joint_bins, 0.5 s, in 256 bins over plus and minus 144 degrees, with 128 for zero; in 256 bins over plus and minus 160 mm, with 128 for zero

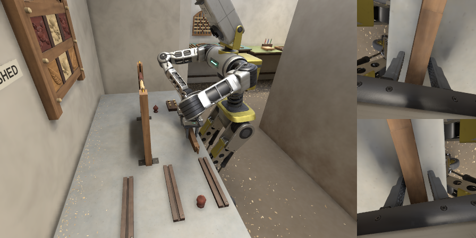R joints 82 16 -130 123 57 -60 28, 230 -65 29, -1 0 -100, -100 -1 1, 43. L joints 75 23 -124 124 54 -67 24, 229 75 28, 0 0 -100, 100 1 0, 46. Torso joints 387. Base. Camera 509 930 695, -19 -83 -53, -98 21 3

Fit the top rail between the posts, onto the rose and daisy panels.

129 128 129 129 129 127 128 1 129 128 128 129 129 128 128 36 127 128 128 128
